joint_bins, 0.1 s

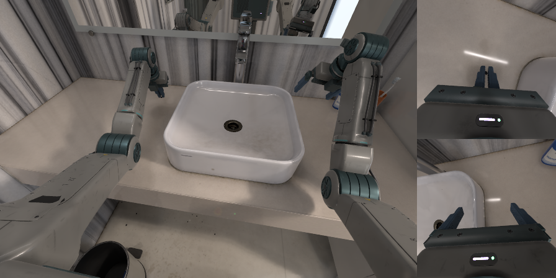R joints 58 6 78 16 -108 5, 792 -255 992, 45 18 -87, 4 -98 -18, 110. L joints 61 11 52 9 -92 4, 848 360 885, 36 -1 -93, 16 -98 8, 6. Torso joints 637. Head 10 45. Camera 137 14 1350, 70 12 -70, 17 -99 0

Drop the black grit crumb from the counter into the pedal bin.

128 128 128 128 128 128 255 120 138 145 146 119 132 17 128 128 128
